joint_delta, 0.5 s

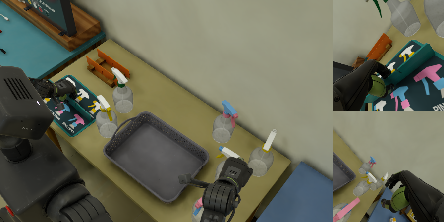R joints -18 81 35 123 78 -56 10, 443 -365 352, 29 1 -96, 90 34 28, 36, tips 15 21 124, 24 73 126, 6 73 125, -10 40 66, -21 39 60. L joints 26 86 -74 113 0 -38 84, 363 451 40, 7 21 -98, -100 -5 -8, 9, tips 15 -33 124, 24 -58 125, 6 -56 125, -10 -40 66, -21 -39 60. Torso joints 460. Base. Camera -43 -572 1313, 43 43 -80, 73 -69 2

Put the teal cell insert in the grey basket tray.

R500500500500500500500499t500500500i500500500m500500500r500500500l500500500 L500500500500500500500491t500489497i499509499m500507498r500500499l500500500 B500500500
